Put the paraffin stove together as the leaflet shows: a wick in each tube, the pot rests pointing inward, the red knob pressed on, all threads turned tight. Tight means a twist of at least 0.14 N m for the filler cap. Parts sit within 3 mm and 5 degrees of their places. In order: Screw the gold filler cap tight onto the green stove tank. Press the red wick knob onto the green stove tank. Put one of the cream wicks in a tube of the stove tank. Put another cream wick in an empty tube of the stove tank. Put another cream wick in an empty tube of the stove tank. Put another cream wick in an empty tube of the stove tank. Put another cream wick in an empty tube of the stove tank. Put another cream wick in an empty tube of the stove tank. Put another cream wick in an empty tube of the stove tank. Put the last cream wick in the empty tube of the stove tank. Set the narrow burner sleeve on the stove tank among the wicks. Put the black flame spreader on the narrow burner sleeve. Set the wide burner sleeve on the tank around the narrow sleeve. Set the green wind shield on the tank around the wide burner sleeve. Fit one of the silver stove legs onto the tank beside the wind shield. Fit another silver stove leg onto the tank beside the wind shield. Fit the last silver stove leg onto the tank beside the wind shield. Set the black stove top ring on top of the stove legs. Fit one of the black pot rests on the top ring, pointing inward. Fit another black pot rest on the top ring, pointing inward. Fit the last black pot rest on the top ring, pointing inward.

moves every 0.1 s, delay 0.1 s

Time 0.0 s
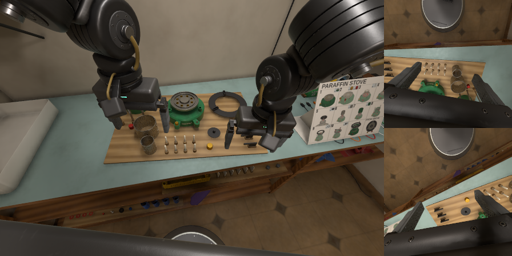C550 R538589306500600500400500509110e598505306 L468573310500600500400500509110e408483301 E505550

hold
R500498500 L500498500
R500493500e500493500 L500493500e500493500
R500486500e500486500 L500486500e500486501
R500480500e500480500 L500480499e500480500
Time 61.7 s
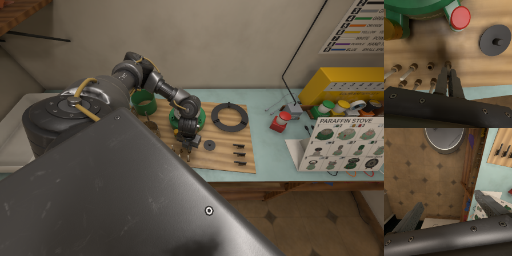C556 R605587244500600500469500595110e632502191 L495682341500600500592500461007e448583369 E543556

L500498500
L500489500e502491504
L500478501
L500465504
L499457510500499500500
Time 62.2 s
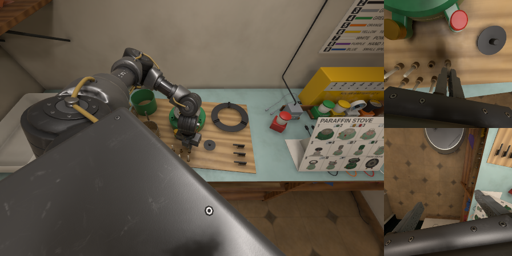C556 R605587244500600500469500595110e632502191 L495677341500600500592500461007e448580370 E543556

L497459522500496500500
L496466534500494501500
L495475547500493501500
L494482555499492500500
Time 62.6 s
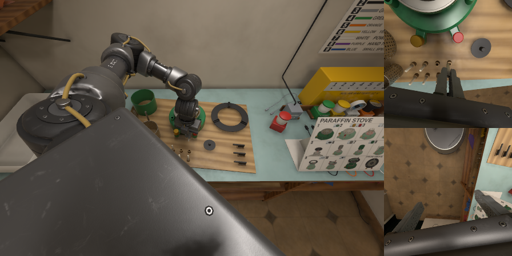C556 R605587244500600500469500595110e632502191 L494660350501600500594500466007e443568373 E543556

L494486559500491500500
L494487558501491500500e490485500
L494487558501491500500
L494487558500491500500
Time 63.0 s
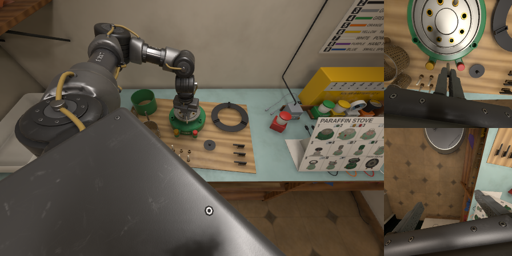C556 R605587244500600500469500595110e632502191 L492654374500600500597500478007e436561372 E543556

L494488554500492500500
L495490551501492500500
L496498540501493500500
L497507528501495501500
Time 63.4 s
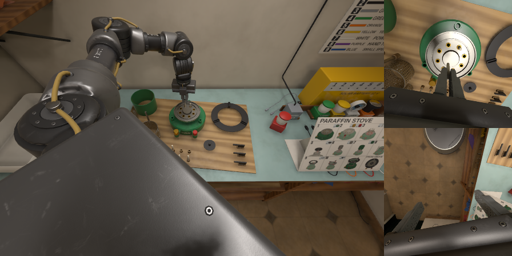C556 R605587244500600500469500595110e632502191 L489649397501600499600499490007e438558373 E543556

L499517515
L500520506
L500514501
L500506500
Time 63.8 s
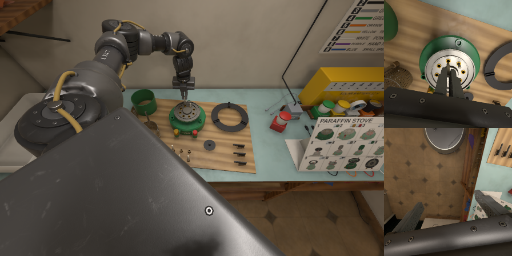C556 R605587244500600500469500595110e632502191 L488654405500600500600500495007e443561374 E543556

hold
hold
hold
L500501500
L500503500
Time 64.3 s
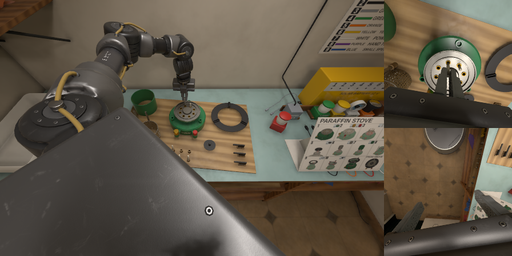C556 R605587244500600500469500595110e632502191 L488656405500600500600500494007e443562374 E543556

L500505500
L500506499
L500506499
L500505500
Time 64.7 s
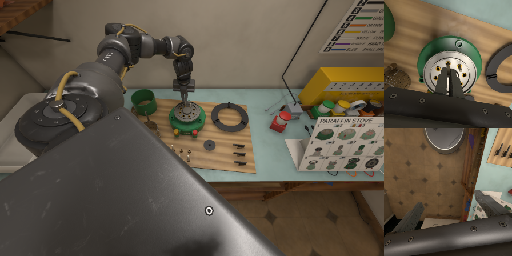C556 R605587244500600500469500595110e632502191 L488658405500600500600500494007e444563373 E543556

L500505500
L500506500
L500506500
L500506500
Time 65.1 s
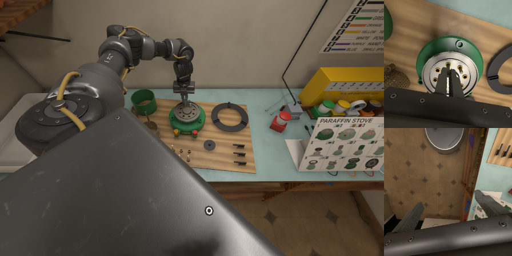C556 R605587244500600500469500595110e632502191 L488660405500600500600500494007e444564373 E543556

L500506500
L500505500
L500505500
L499505500
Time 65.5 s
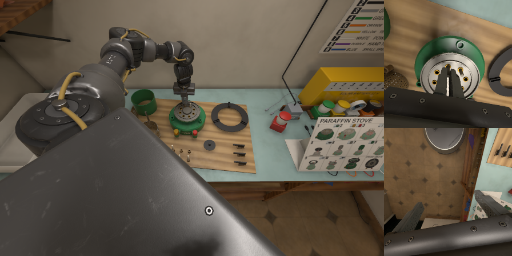C556 R605587244500600500469500595110e632502191 L488663405500600500600500495007e445566373 E543556

L499506499
L500506500
L500506500
L500506500
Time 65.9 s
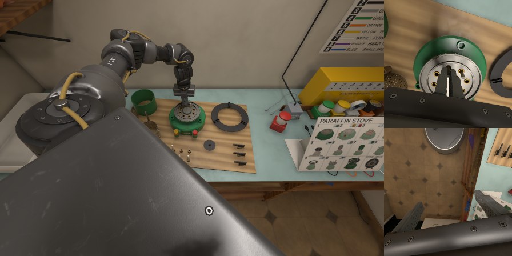C556 R605587244500600500469500595110e632502191 L488665405500600500600500494007e445567373 E543556

hold
hold
L500500500500500500516
hold
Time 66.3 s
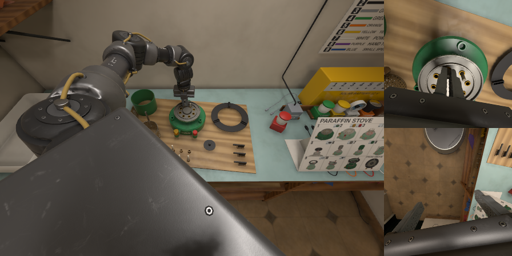C556 R605587244500600500469500595110e632502191 L488667405500600500600500494007e446568373 E543556

hold
hold
hold
L500494499
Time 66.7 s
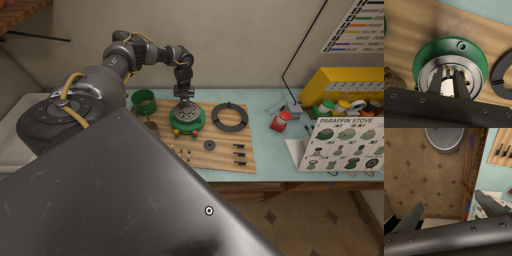C556 R605587244500600500469500595110e632502191 L488667405500600500600500495023e446568373 E543556

L500485499
L500480498
L498482494500499500500
L496488486500498500500e487489500
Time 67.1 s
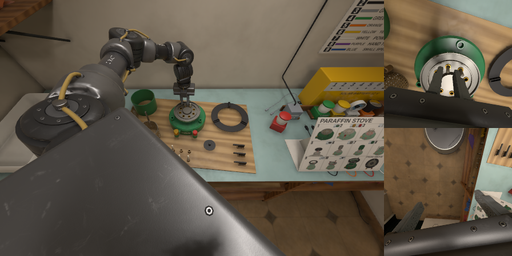C556 R605587244500600500469500595110e632502191 L488661405500600500600500495023e443564373 E543556

L494497475500498500500e482495498
L490504463500497500500e477502496
L488507453500496500500e473503494
L487508448499496499500
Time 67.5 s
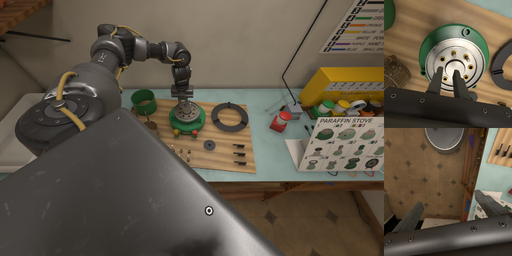C556 R605587244500600500469500595110e632502191 L485660395500600501600500498023e436563372 E543556

L486509445499496499500
L486509445499496500500
L486509445499496500500
L486508447499495500500
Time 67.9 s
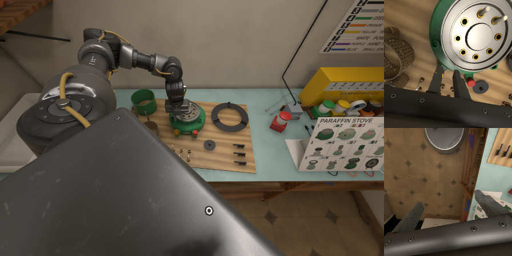C556 R605587244500600500469500595110e632502191 L480663372500600500600500504023e426565369 E543556

L486508446500495500500
L488510453500496500500
L491514464
L494519476499499500500
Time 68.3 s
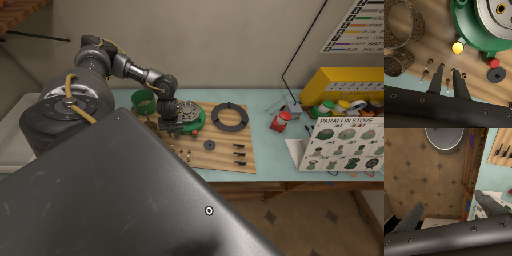C556 R605587244500600500469500595110e632502191 L474668348500600501599499511023e423571367 E543556

L497522487499499500500e505512498
L499517495e505506500
Le502502500
hold
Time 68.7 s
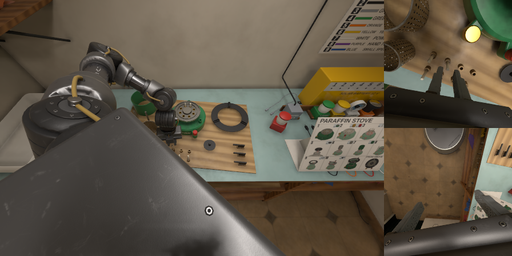C556 R605587244500600500469500595110e632502191 L473675343500600500599500512023e424574367 E543556

hold
L499501500
L500506500
L500511499
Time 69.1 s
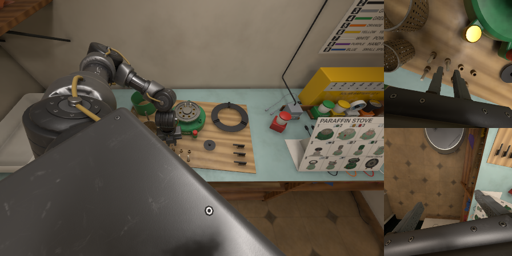C556 R605587244500600500469500595110e632502191 L473676343500600500599500512023e424575367 E543556

L500513499
L500512500
L500509500
L500505499500500500478
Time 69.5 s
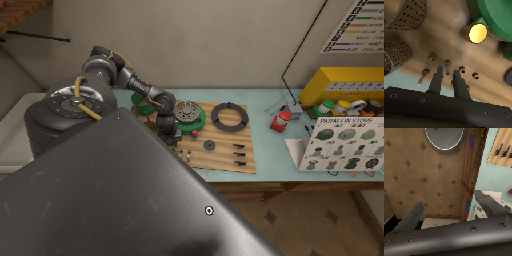C556 R605587244500600500469500595110e632502191 L473680343500600500599500512023e425577366 E543556

hold
hold
hold
L500498500
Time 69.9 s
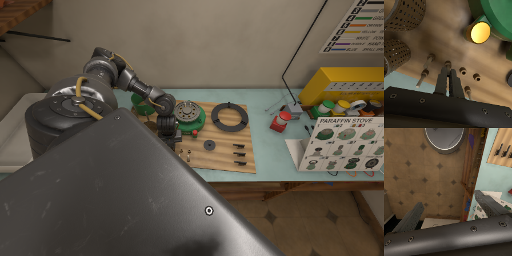C556 R605587244500600500469500595110e632502191 L473682343500600500599500512007e425578366 E543556

L500490500
L500479501
L502465504
L505458508
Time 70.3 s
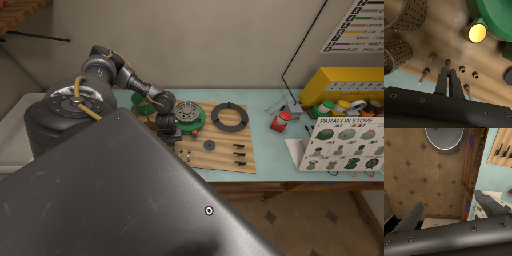C556 R605587244500600500469500595110e632502191 L473677343500600500599500512007e424576366 E543556

L509459518
L515465529
L521474540
L525482547e516485508
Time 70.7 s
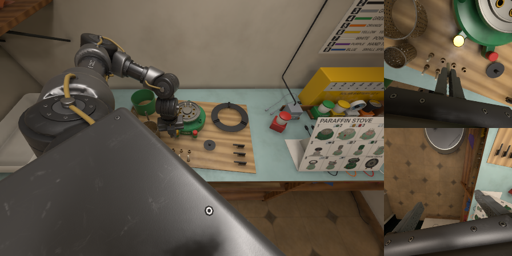C556 R605587244500600500469500595110e632502191 L476661351501600500599499512007e424567368 E543556

L527485551
L527486551
L527487551
L526487549e530487508
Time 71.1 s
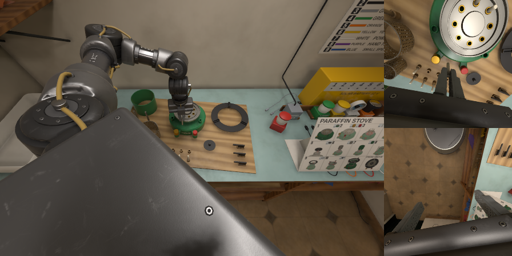C556 R605587244500600500469500595110e632502191 L487654371500600499599500512007e431562371 E543556

L525488547e531484507
L523489544
L517498534
L512508523
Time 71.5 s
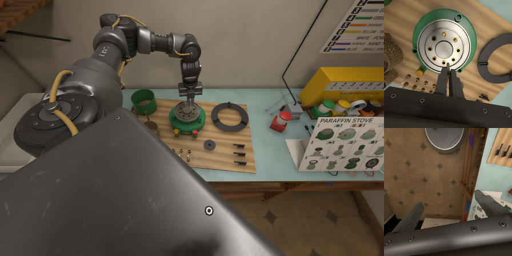C556 R605587244500600500469500595110e632502191 L499648393500600499599500512007e447557375 E543556

L506518513
L502521505
L500514501
hold
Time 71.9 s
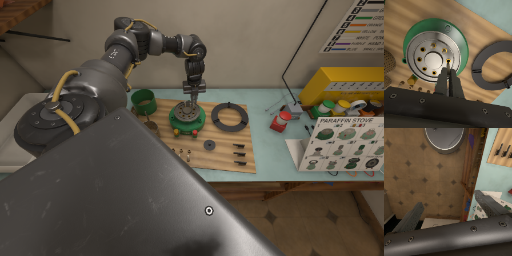C556 R605587244500600500469500595110e632502191 L501654398500600499599500512007e451560374 E543556

hold
hold
hold
L500500500
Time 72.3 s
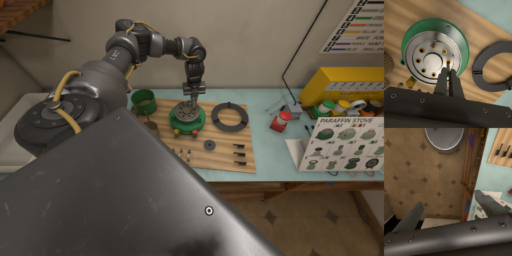C556 R605587244500600500469500595110e632502191 L501655398500600500599500512007e451561375 E543556

L500502500
L500504500
L500505500
L500505500
L500506500
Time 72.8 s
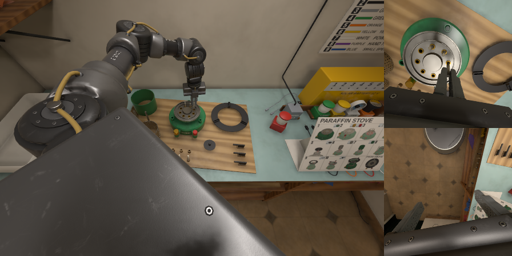C556 R605587244500600500469500595110e632502191 L501657398500600500599500512007e452562374 E543556

L500506500
L500506500
L500505500
L500505499
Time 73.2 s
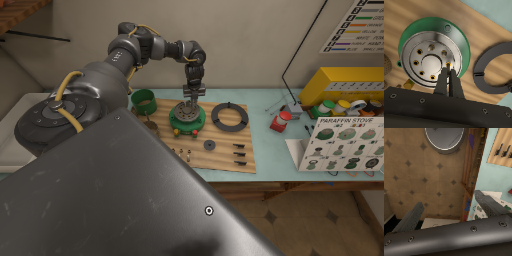C556 R605587244500600500469500595110e632502191 L501659398500600500599500512007e452563374 E543556

L500506499
L500506500
L500506500
L500505500
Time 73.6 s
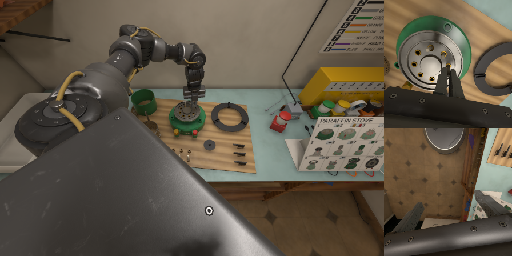C556 R605587244500600500469500595110e632502191 L501662398500600500599500512007e453564374 E543556

L500505500
L500506500
L500506500
L500506500
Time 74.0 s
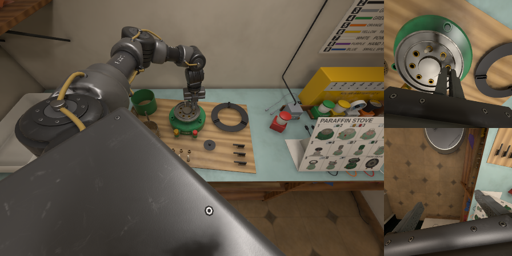C556 R605587244500600500469500595110e632502191 L501664398500600500599500512007e454566374 E543556

L499506500
hold
L500501500
hold
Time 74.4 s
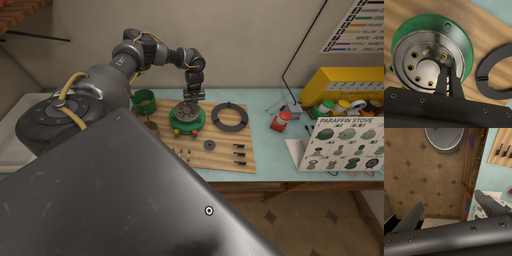C556 R605587244500600500469500595110e632502191 L501666398500600500599500512007e454567374 E543556

hold
L500500500500500500516
hold
hold
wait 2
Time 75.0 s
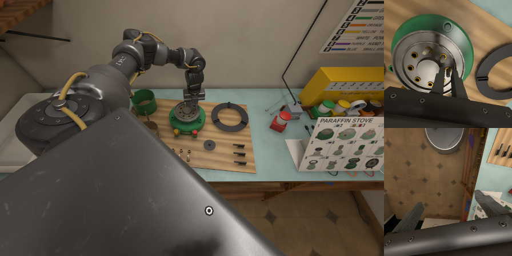C556 R605587244500600500469500595110e632502191 L501667398500600500599500512023e454567374 E543556

hold
L500498499
L500490499
L500481499
L497480497
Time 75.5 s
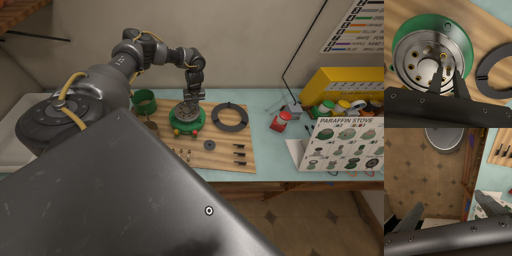C556 R605587244500600500469500595110e632502191 L501665398500600500599500512023e454566374 E543556

L494485492500499500500
L487495483500498500500
L481503474500497500500e475499498
L473508465500497500500e467499496
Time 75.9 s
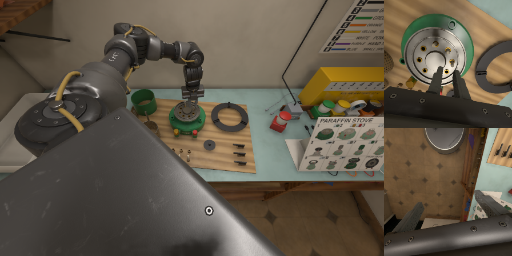C556 R605587244500600500469500595110e632502191 L498659395500600500599500514023e448563374 E543556

L469510459500497500500
L466511455499496500500
L466511454499495500500
L466511454499496500500
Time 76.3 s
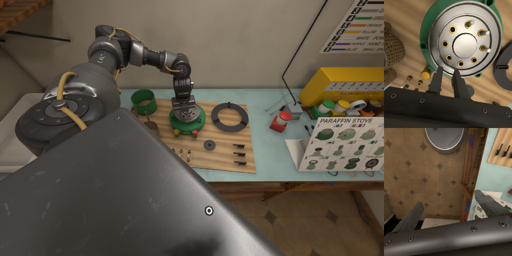C556 R605587244500600500469500595110e632502191 L484664375500600500598500520023e430565370 E543556

L467511455500496500500
L466511454500496500500
L468511457499496500500
L472510462499496500500
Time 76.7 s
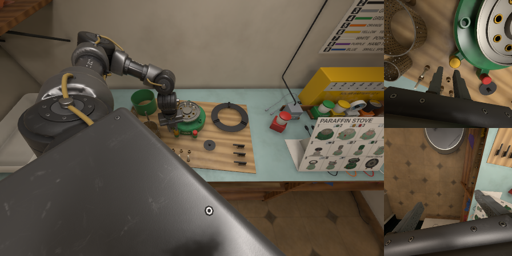C556 R605587244500600500469500595110e632502191 L470668356500600501597500526023e417567366 E543556

L478510470500497500500e486503493
L486513481e494504496
L492515490e498506498
L497510496
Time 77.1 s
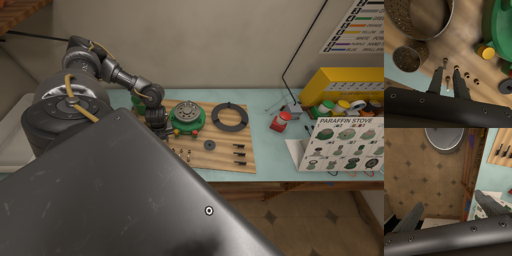C556 R605587244500600500469500595110e632502191 L462673346500600501596500529023e414569364 E543556

hold
L500500500500499500500
hold
L500500500
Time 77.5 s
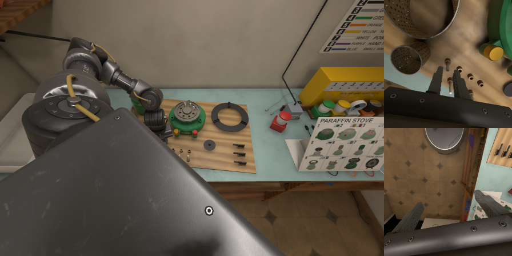C556 R605587244500600500469500595110e632502191 L461675344500600500596500530023e414570363 E543556

L500501500
L500506500
L500511499
L500513499
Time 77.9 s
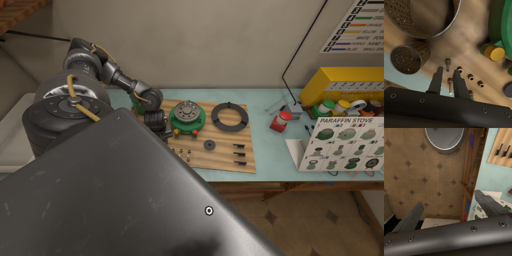C556 R605587244500600500469500595110e632502191 L461677344500600500596500530023e415571363 E543556

L500513499
L500509500
L500504500
hold
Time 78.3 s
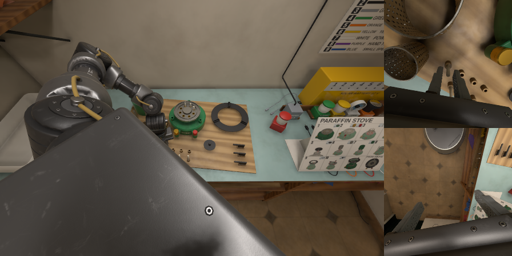C556 R605587244500600500469500595110e632502191 L461681344500600500596500530023e416573363 E543556

L500500500500500500478
hold
hold
hold
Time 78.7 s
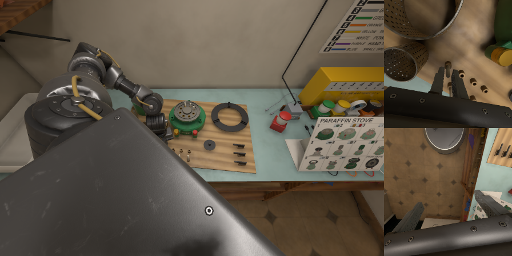C556 R605587244500600500469500595110e632502191 L461681344500600500596500530010e416573363 E543556

hold
L500494500
L500484500
L501473502
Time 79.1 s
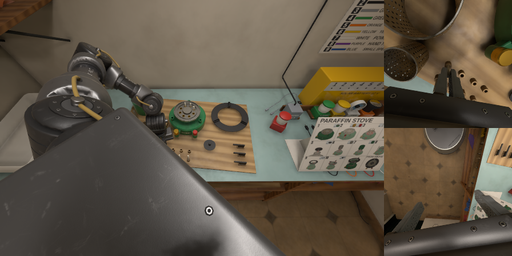C556 R605587244500600500469500595110e632502191 L461680344500600500596500530006e415572363 E543556

L502465506
L506464516
L510469527
L515476538
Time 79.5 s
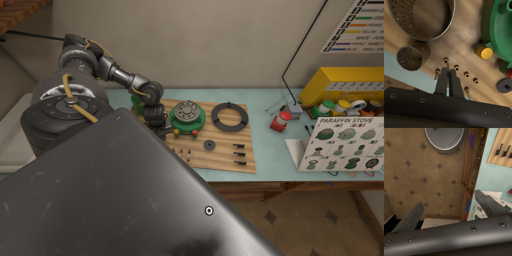C556 R605587244500600500469500595110e632502191 L463667348500600501596500530006e412566363 E543556

L517481547e510487507
L519483551e513489508
L519483551e518491509
L519482550
